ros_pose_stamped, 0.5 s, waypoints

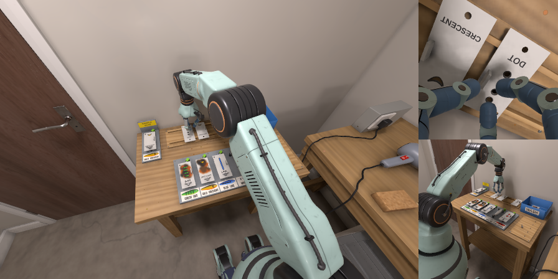R 624 125 52, 0 0 -100, 1 100 0, 19, tips 0 -18 147, 15 9 146, -15 9 146. Base. Head -16 50. Camera 48 189 621, 62 -18 -77, -28 -96 0
pose: {position: {x: 0.6240, y: 0.1245, z: 0.0517}, orientation: {x: 0.004, y: 1.000, z: -0.001, w: 0.002}}
gripper: {position: 0.0190}
thumb: {thumb_x: 0.0000, thumb_y: -0.0178, thumb_z: 0.1466}
index: {index_x: 0.0154, index_y: 0.0085, index_z: 0.1464}
middle: {middle_x: -0.0148, middle_y: 0.0085, middle_z: 0.1462}
base: {forward: 0.0000, left: 0.0000, turn_left: 0.000}
head: {pan: -0.279, tilt: 0.872}

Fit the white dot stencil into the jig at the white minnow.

pose: {position: {x: 0.6241, y: 0.1237, z: 0.0258}, orientation: {x: 0.004, y: 1.000, z: -0.001, w: 0.002}}
gripper: {position: 0.0186}
thumb: {thumb_x: 0.0000, thumb_y: -0.0177, thumb_z: 0.1465}
index: {index_x: 0.0153, index_y: 0.0082, index_z: 0.1467}
middle: {middle_x: -0.0141, middle_y: 0.0081, middle_z: 0.1463}
base: {forward: -0.0001, left: 0.0001, turn_left: 0.000}
head: {pan: -0.281, tilt: 0.870}
